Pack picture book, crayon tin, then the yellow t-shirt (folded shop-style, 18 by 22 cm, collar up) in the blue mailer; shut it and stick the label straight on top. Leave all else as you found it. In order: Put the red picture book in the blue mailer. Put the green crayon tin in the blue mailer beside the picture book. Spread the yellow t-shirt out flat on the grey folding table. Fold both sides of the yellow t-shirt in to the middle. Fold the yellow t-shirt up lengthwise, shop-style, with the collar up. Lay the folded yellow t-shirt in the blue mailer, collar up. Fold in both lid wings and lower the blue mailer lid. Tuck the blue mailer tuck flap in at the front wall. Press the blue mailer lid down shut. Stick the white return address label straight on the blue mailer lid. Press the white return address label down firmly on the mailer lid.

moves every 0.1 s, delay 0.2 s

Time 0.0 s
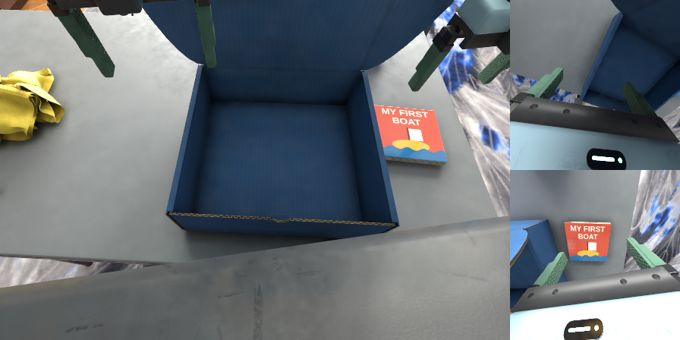C563 R578581328499600500599500513110e633536275 L472559313501600500599499513110e402517281 E492563

hold
E500490
E500464
E500431
E500401
E500388
E500393
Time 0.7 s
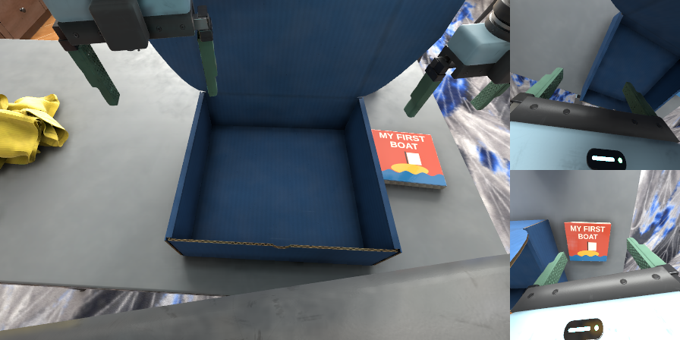C556 R578583327499600500599501513110e633538273 L472560312501600500599499513110e402519280 E492556

E500417
hold
hold
hold
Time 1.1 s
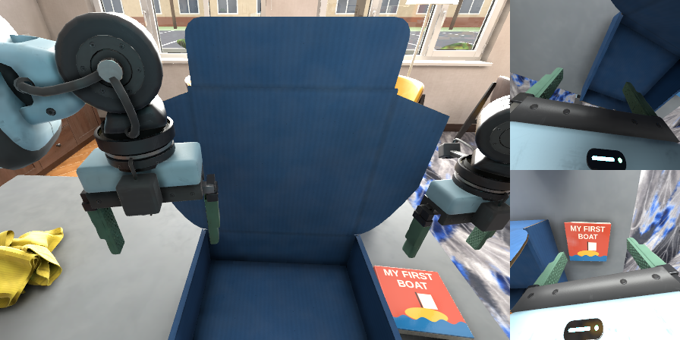C533 R578590325499600500599501512110e633545271 L472567310501600500599499513110e402526278 E492533

hold
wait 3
E505502
E525508
E556518
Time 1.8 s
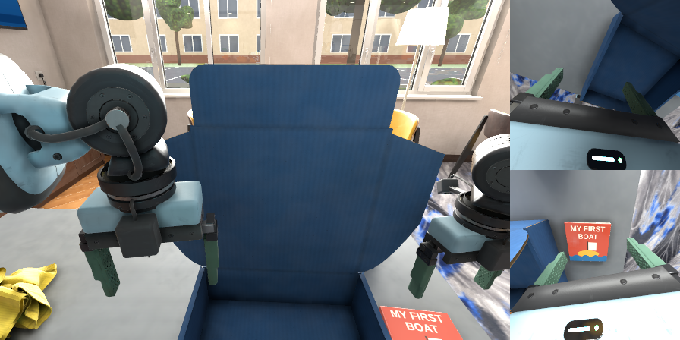C526 R578592324499600500599501512110e633547270 L472570310501600500599499513110e402528278 E492526

E590529
E617538
E632542
E633542
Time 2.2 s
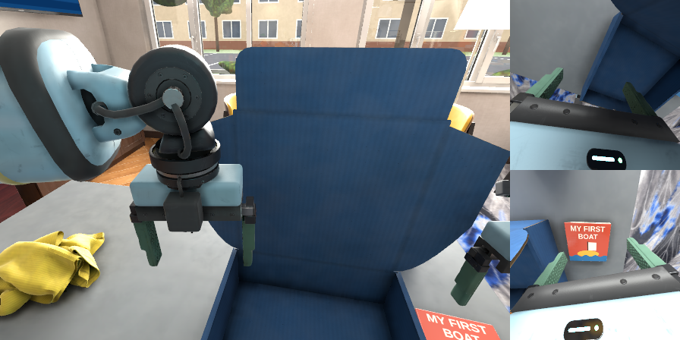C528 R590592313499600500600501499110e637547252 L483569313501600500600499499110e409527291 E500528

E618538
E589529
E553517
hold
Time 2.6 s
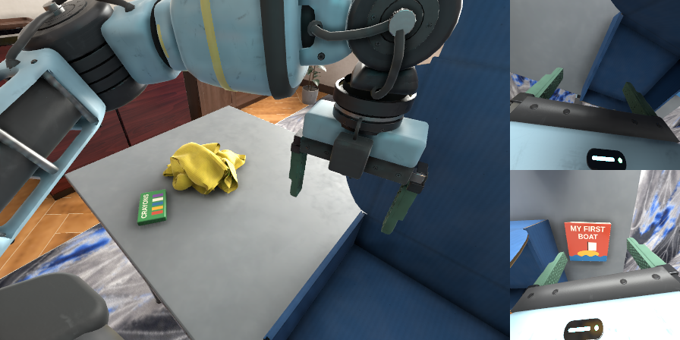C540 R620588246500600501581501441110e623543169 L533565308501600500581499441110e459523332 E535540

hold
hold
hold
hold
